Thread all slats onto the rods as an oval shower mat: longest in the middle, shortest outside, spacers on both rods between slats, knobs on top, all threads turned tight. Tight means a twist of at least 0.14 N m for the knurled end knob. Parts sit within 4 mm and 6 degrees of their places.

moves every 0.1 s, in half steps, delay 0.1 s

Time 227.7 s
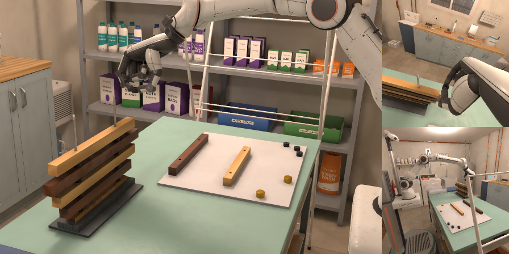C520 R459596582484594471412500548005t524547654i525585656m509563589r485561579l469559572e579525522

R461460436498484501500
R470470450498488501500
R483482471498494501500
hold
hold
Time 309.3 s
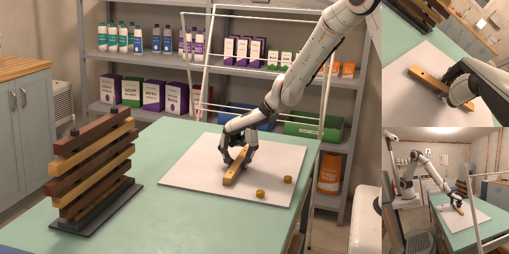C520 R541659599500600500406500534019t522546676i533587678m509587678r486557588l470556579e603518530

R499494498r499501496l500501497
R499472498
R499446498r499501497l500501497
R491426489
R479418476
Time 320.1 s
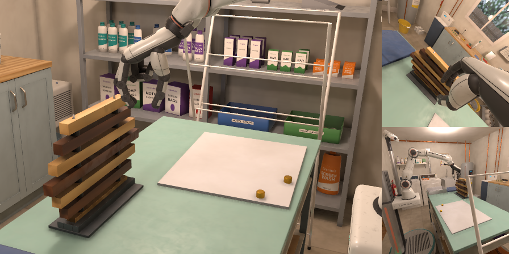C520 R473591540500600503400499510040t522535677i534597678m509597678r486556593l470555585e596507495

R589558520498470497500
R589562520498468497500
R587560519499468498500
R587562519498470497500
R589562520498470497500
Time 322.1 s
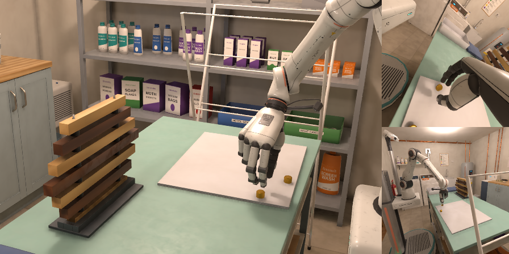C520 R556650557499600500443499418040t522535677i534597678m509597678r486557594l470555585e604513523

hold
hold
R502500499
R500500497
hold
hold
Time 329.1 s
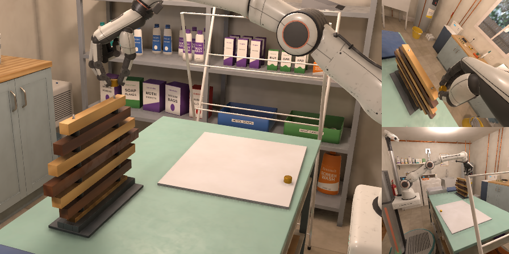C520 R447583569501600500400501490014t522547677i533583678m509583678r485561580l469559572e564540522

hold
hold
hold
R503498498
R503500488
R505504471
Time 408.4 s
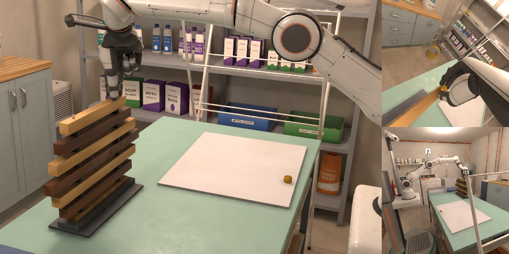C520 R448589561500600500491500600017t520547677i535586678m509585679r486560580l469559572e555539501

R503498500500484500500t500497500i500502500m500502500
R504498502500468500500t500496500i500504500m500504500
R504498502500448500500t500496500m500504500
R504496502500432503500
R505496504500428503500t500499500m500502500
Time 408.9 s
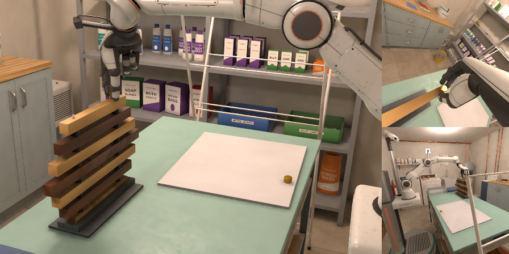C520 R448590561502600500467501594025t520543677i534590678m509589678r486560580l469559572e562531501

R505496504498428504500t500501500r501500500l499500500
R504496502499432506500r501499502l499499502
R505494504499438506500
R504496502498440504500r500499503l501499503
R502496503498442504500i499500500r499499506l502498504
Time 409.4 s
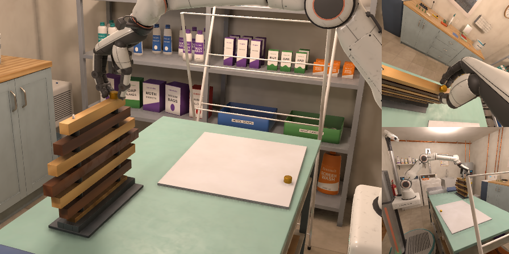C520 R449590561502600501416501554026t520543677i534590678m509591678r487559581l468558574e573522505

R501498504498440504500t501500500r499499505l501499503
R502498503498440504500l502497505
R502498503498440501500r500500503l501497504
R503498500498438501500l501498504
R501500502496442501500r500500503
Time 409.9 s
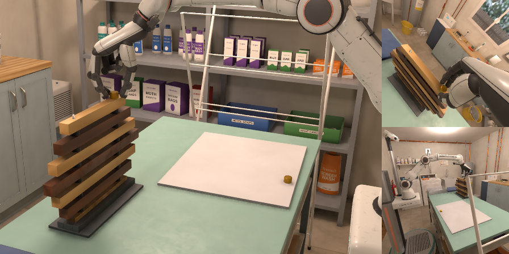C520 R448590561501600501400501499026t521543677i534591678m509591678r486558588l470555580e570528514

R504500502496456501500r500500503l500501502
R506500501497472500500r500500503
Rr500500503l500501502
Rr500499502
hold
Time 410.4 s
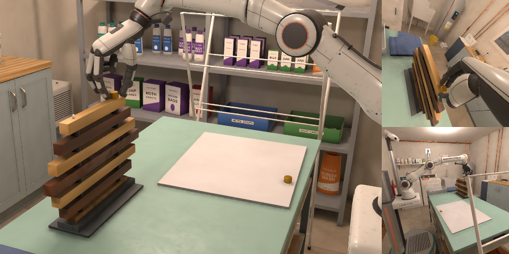C520 R448590562500600500407500464026t521543677i533590678m509591678r486558593l470555583e563541522

hold
R503498500t500505500i500494500m500495500
hold
R502498499500502500500t500505500i500493500m500495500
Rt500499500i500498499m500495500
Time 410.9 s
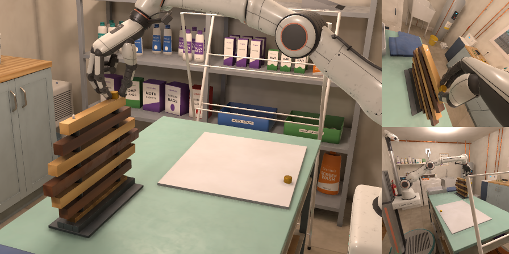C520 R448590562500600500406500465019t521546677i534586679m509587678r486557594l470555584e563542522

Rm500495500
R503500500500504500500t500504499i500496499m500499499
R503498500500514500500t501509498i499494499m500499498r500501497l500501498
R504498499501528502500t501510497r500500496l501501496
R503498498501544502500t501510498m500497499r500500496
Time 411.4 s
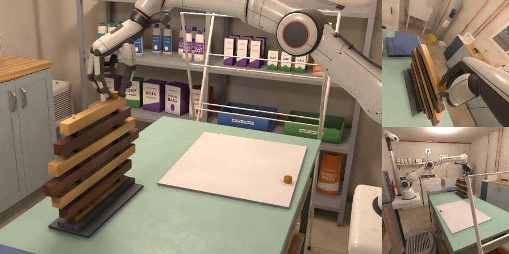C520 R448590562501600500405500470016t521546677i534584678m509584678r486557593l470556584e564539521

R502496499500554500500i499494498m500496498r500500496l501501496
R502496499501554502500t502510497m500495498r500500496l501501497
R502496499503554500500t503510497r499500496l500501497
R503496498503552500500r499501496l500501497
R502494499503552500500r500501496l500501497
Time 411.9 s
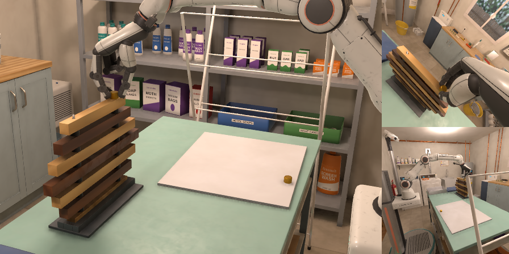C520 R448590562500600498401501517015t520547676i534583678m509585678r486557586l470557578e572525511

R502494499503550500500
R502496499503550500500r500501497l500501497
R502494499502554499500
R502494499503558498500r499502498
R502496499503568498500
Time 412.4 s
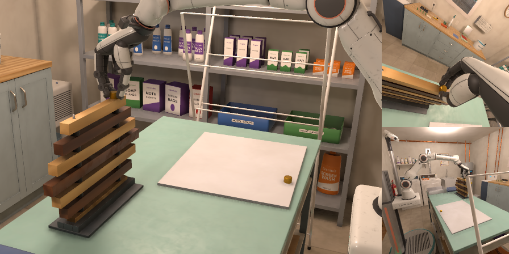C520 R448590562499600498422501562015t521547676i534583678m509584678r486559581l469559573e573522504

R500496497502576499500
R500496500502574499500t505510497r500502499
R502498499502568496500
R502498499502550496500
R502500499500532497500
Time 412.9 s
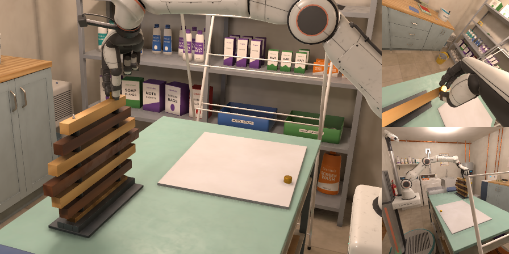C520 R448589561498600499476500597015t520547676i534582678m509585678r486561580l469559573e561532501

R504498499500516497500
hold
hold
Rt503510498i499497499m499493497
hold
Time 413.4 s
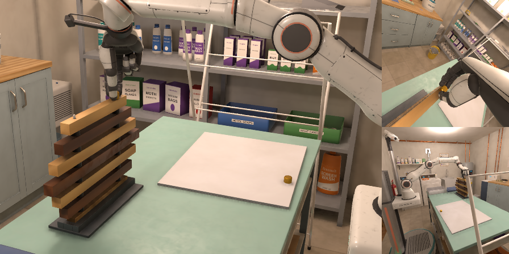C520 R448589561499600500491500600014t522548676i534581678m509586678r486561580l469559572e555539501

hold
hold
R504498502
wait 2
Rt501505499i499499500m500496499
Rt499500500i500499500m500500501
Rt500499500i500501500m500501500
R504498502503496500500t500499500i500502500m500502500
R504498502503484500500t501499499m500503499
R504498499502468503500t500498500i500503500m500503500
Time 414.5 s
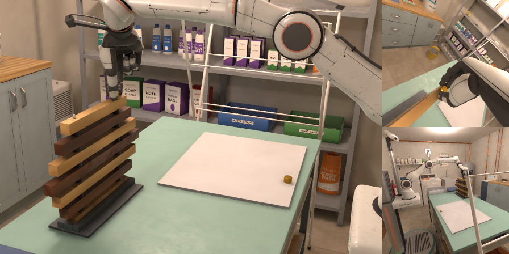C520 R448589562500600501488499599019t522545677i534584678m508587678r486561580l469559572e556538501

R506498501504452505500t500497500i500503500
R507498500505438506500t499497500m500501500
R506498501505434506500t499497500
R506498501505432506500t499499500i500503500r500499502l500499502
R506496501505432506500t499501500r500496505l501497504
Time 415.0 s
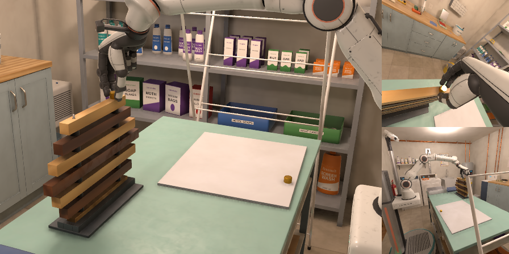C520 R448590562497600504440495580025t522542677i534587678m508590678r486561580l469559573e570523500

R506494501503440508500r500498504l501497507
R504494502502448506500m501500500r500498509l501499505
R505496504501450504500l500500503
R504498502500452503500r500499506l500500502
R502498503497452502500r500500503l500500502
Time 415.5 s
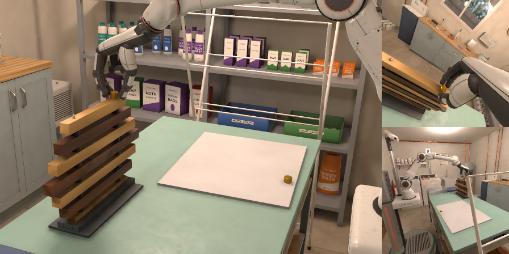C520 R449590562493600504408492537025t521543677i534589678m509590678r486557591l469556580e578518505

R501498502497452502500i500501500r500500503l501500502
R502496503497458502500l501500502
R501496502497466502500l501500502
R500498500497480502500l500500502
R503498500498492501500l500499502
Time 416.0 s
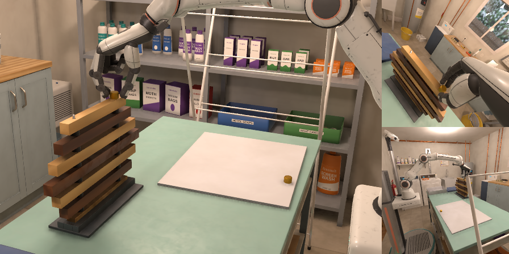C520 R449590562492600500400492500026t521543677i534590678m509590678r486557594l470556583e575523512

hold
R502496499
Rt500502500i500498500m500498500
Rt500505500i500495500m500495500
Ri500495500m500495500
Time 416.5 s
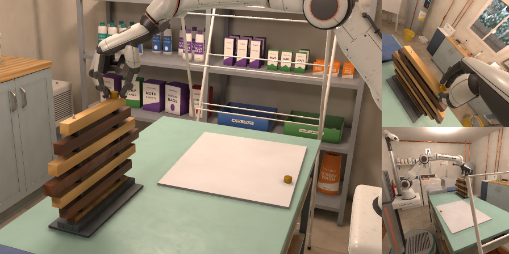C520 R448590562491600500400491498024t521544677i534589678m509589678r486557594l469555585e575524513

Rt500504500i500494500m500495500
Rt500499500i499499500m500495500
Rt500504499i499497499m500498499
Rt502517495i498492497m499494497r500500497l501501497
Rt503526492i498488496m499490495r500500496l501501496
Rr500500496
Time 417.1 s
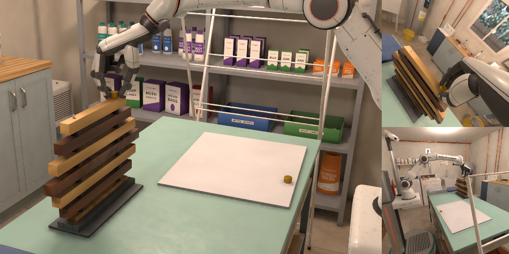C520 R448590562491600500400491498016t521547677i534585678m509583678r486557593l470555584e575524513

Rt502524492i498487496r500500496l501501496
Rm500490496r500500496
Rr500500496l501501497
Rr500501496l500501497
hold
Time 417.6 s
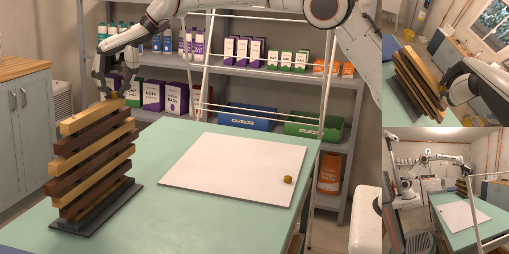C520 R449590562491600500400491498013t521549676i534584678m509583678r486557587l470557578e575524513

Rm499490495r499501496l500501497
hold
R500496497t502523493r499501497l500501497
hold
Rt502523492m500491496r500502498
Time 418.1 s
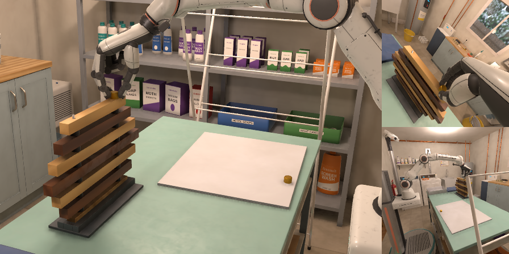C520 R448590562491600500400491499013t521548676i534584678m508582677r486558581l469559574e575524513

hold
Rt503524491m500490495r500502499
R503496498500502500500t503529489i497485494m499488494
R502496496500508500500t504532487i496483493m499486493
R502496496500512500500i496483494
R502496496500514500500
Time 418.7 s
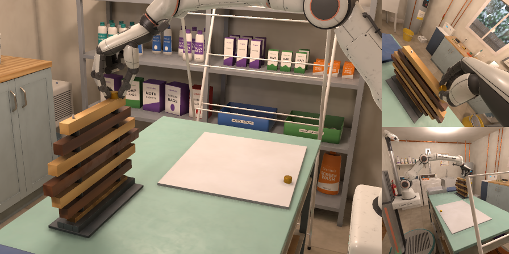C520 R448590562491600500400491501012t520549676i534583678m508582677r486560580l469559572e575523512

R502496496501514502500i497484494
R502496496501514502500
R502496496500516500500
R500496497500516500500
R500496497500514500500
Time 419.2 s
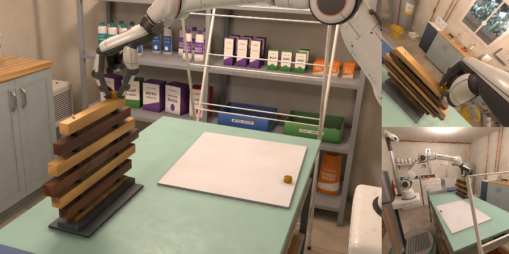C520 R448590562491600501401491515012t518549676i534583678m508583678r486560580l469559572e577521510

R503496498500514500500t509531488
R503496498502516499500
R503496498502516499500t511531488
R502496499500516500500
R502496499500516500500
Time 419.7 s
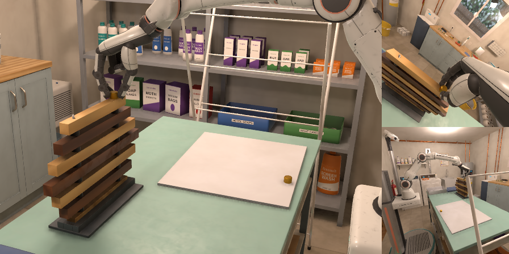C520 R448590561492600502404491528012t516549676i534582678m508584678r486560580l469559572e578519507

R502496499502514499500
R502494499502514499500t512532488m499484492
R502494499501512502500
R502494499501508502500
Rt513532488
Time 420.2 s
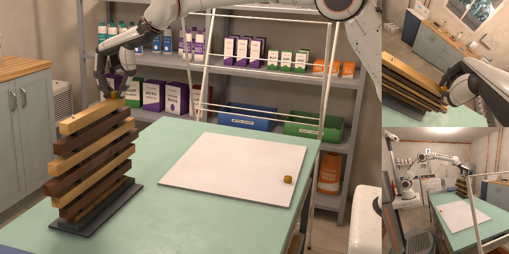C520 R448590561492600503408491539012t516549676i534582678m508584678r486560580l469559572e578518505

hold
hold
R503496498500508500500t514532488i496484494
R503496498500514500500
R503496498500514500500
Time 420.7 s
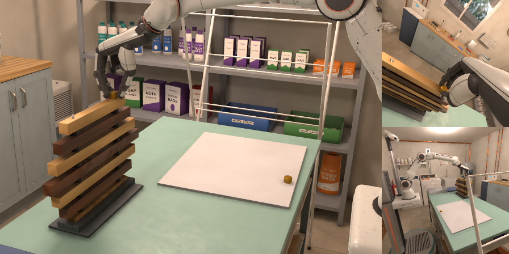C520 R448590561492600503410491542012t517549676i534583678m508584678r486560580l469559572e578518504

R502496499500514500500
R502496499500516500500t515532488
R502494499500514500500
R502494499502508499500
hold
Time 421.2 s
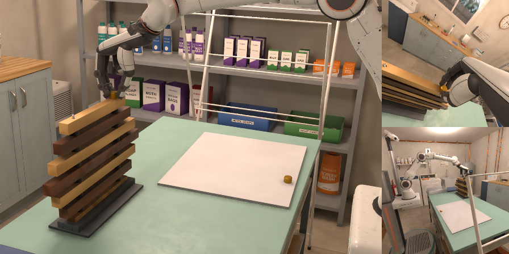C520 R448590561492600504416491553012t517549676i534583678m508583677r486560580l469559572e578518503

Rt516532488
hold
Rt514528490i497485494m500487494
Rt506512497i499494498m500494498
R503496498t499500500i499500500m500501500
Rt499499500i499501500m500502500
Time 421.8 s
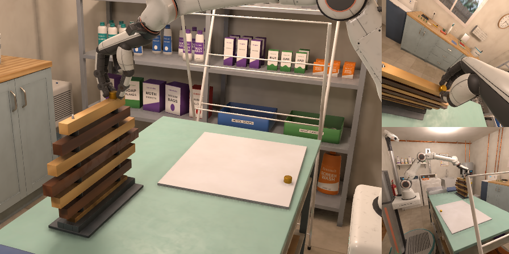C520 R448590562493600505416491554013t518549676i535584678m508583677r486560580l469559572e578518503

R502496499500500500500t500499500i500501500m500502500
R503498500500488500500t501499500i500502500m500502500
R503500500500476500500t501497500i500504500m500504500r500500501l500500501
R504500502498466501500t503496500i500504500m500505500r500497504l500499502
R504500502498458501500t504497500m501503500r500497509l501497507
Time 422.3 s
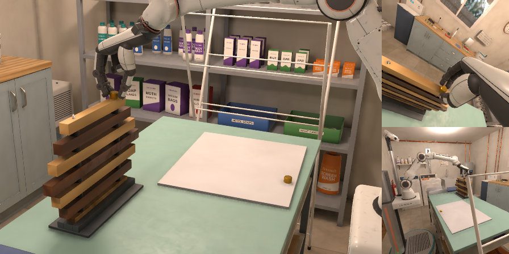C520 R448590561492600504410491542022t517544676i534588678m508588678r486560580l469559573e578518504

R504498505498460501500r500499506l501498505
R501498502498468501500t502500500r500500504l501497505
R503500500498482501500r500500503l501498504
R503500500498494501500
Rr500500503l501500503
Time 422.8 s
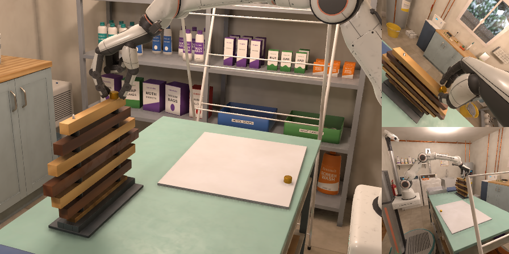C520 R448590561491600502402491516026t521542676i534590678m509590678r486557590l470554581e577520509

Rr500500503
Rr500500503l500501502
hold
hold
R504500499
hold
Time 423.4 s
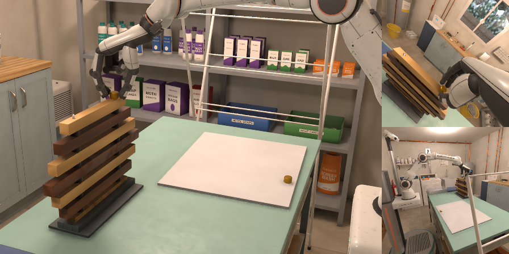C520 R448590561491600501402491516026t521542676i534590678m509590678r486558594l470555584e577520509

hold
hold
R503498500t500504500i500495500m500496500
Ri500494500
Rt500504500i500494500m500495500
Rt500504500i499494500m500495500
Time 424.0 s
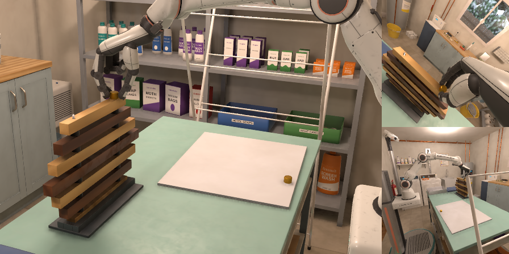C520 R448590561491600501402491516019t521546676i534585678m509587678r486558594l470555584e577520509

Rt500499500i499499499m500495500
Rt501503499i499496499m500499499
Rt502517495i498491497m500495497r500500497l500501498
Rt503529490i498485495m499489494r500500496l501500496
Rt504533487i497483493m499486493r500500496l501501496
Rt503532488i497482493r500500496l501501496
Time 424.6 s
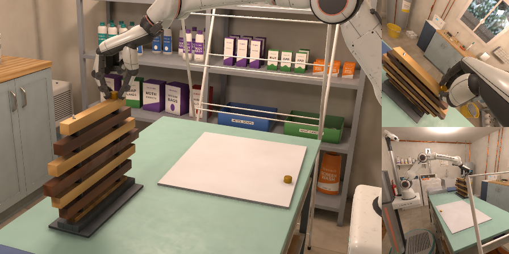C520 R448590561491600501402491516014t521548676i534583678m509583677r486558591l470556582e577520509

Rr500500496l501501496
Ri496481493r500501496
Rt503528490i496484494m500489495r499501496l500501497
Rt503531488i496482493m500487494r499501496l500501497
Rr499501496l500501497
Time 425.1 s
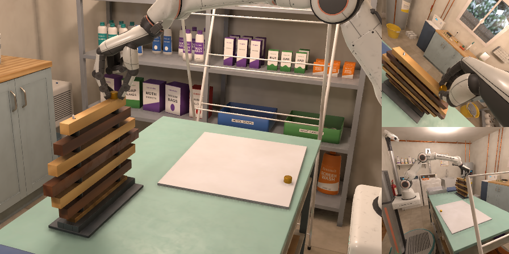C520 R449590562491600501402491517012t521549676i535582678m508582677r486558585l470557576e577520509

R500494497m499487494r500501497l500501497
Rr500502498
hold
Rr499502499
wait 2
R502492496500504500500
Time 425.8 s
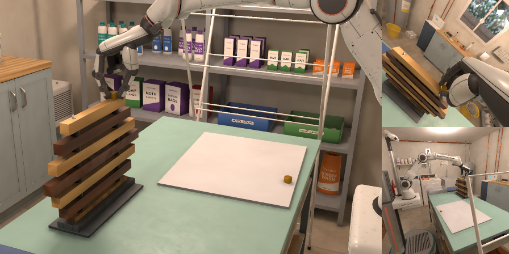C520 R448590562491600501402491517011t522549676i535582678m508582677r485561580l469559572e577520509

R502492496500510500500
R500492497500512500500
R500492497500514500500
R503492498503514500500
R503492498503514500500
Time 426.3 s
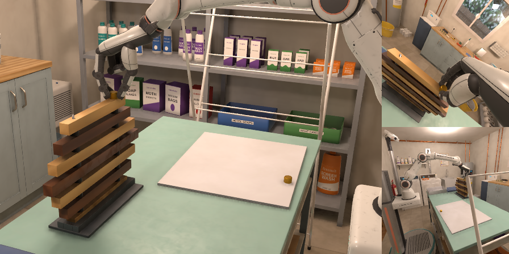C520 R448590562492600501404492525011t520549676i535581678m508582677r485561580l469559572e577520508

R503492498500514500500
R502492499500514500500
R502492499502514499500
R502492499503516500500t508531489i495484494l500501500
R502492499501514502500
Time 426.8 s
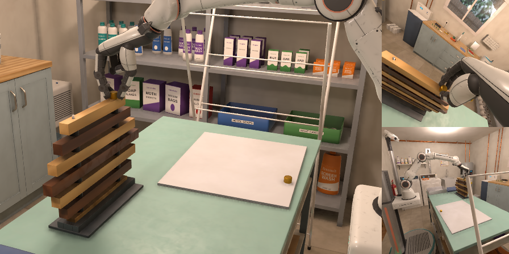C520 R448590561492600502408492538011t518549676i535580678m508583677r485561580l469559572e578518505

R503492500500514500500
R503492500502516499500t511531488m500485493
R503492500502516499500
R503492500500514500500
R503492500501514502500
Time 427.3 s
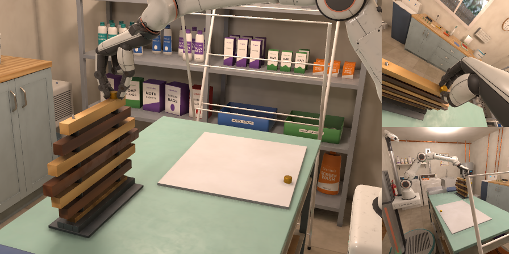C520 R448590561493600504414492550011t515549676i535580678m509584678r485561580l468560572e578518503

R504492502501510502500t514531488m498483492
hold
Rt516531488
hold
Rt515527491i496487495m500485494
Rt506512497i498494498m500494497
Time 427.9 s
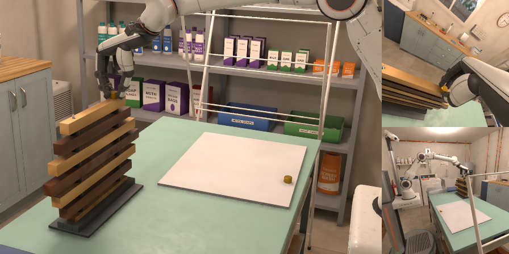C520 R448590561492600505417491555011t515549676i534580678m509585678r485561580l468560572e578518502

Rt500499500i500501500m499500500
Rm499501500
Rt501499500i500501500m500502500
Rt500499500i500501500m500503500
R502500499t501497499i500504499m500505499r500500501l500500501
R503486498t504492500i500512500m500507500r500500504l500500504
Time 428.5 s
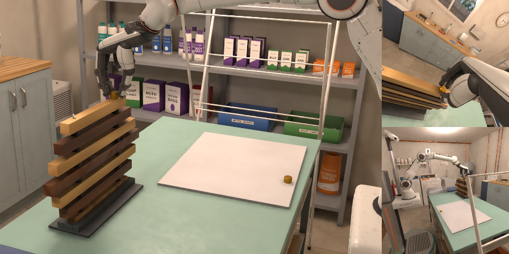C520 R448589561492600505418491556018t514546676i535583678m508587678r485561580l468560572e578517502

R506466498t506493500i499511499m501505500r500499506l501497507
R524458492t505497501i499506500r500497508l502496508
R547464482i499500500r500499505
R565474476r500500503l500500502
R572488473t501501500r500500503l500500503
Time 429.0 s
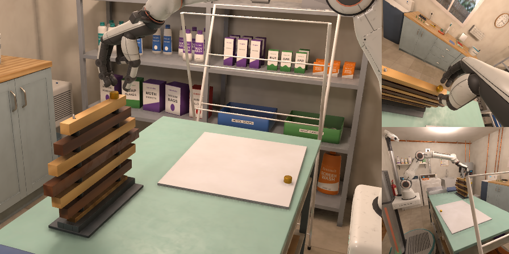C520 R453582559492600505418491556033t520539676i534594678m509594678r485559589l469556581e583514500

R562500475
R545500483
R526500491r500499502l501500501
hold
hold
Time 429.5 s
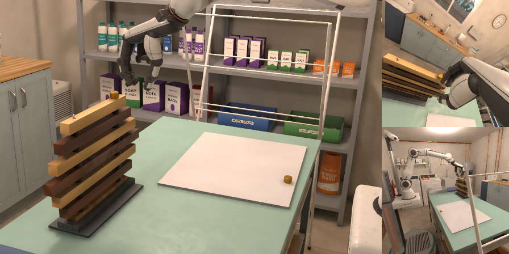C520 R467580554491599505418490556032t521540677i534593678m509594678r485558592l469556584e596507495

Rr500499501
hold
R504498499
B500503500
B500513500
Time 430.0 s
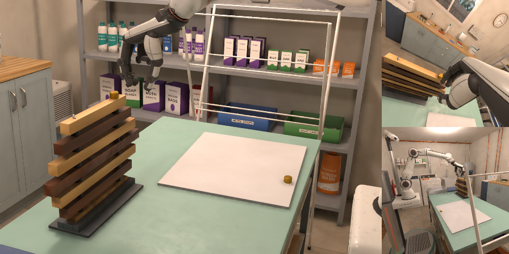C520 R467581554492600505418491556032t521540676i534593678m509594678r486557594l470556585e596507495

B500528500
B500542500
R498498491502500499500 B501549500
B501548500
B500542499
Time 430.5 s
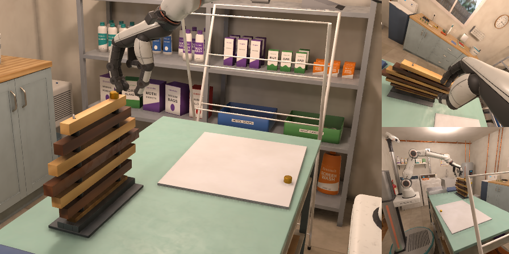C520 R461581538492600505417491556032t521540676i534593678m509594678r486557594l470556585e590507479

B500529500
hold
hold
hold
hold
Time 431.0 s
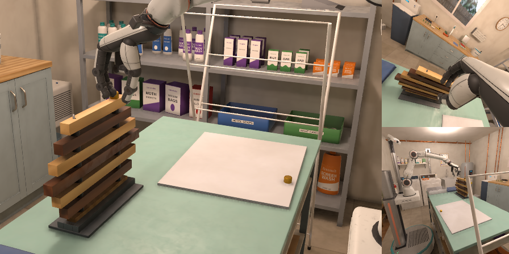C520 R456581526493600505418491556032t521540677i534593678m509594678r486557594l470556585e585507467

hold
hold
hold
R523510507
R546522518500502500500
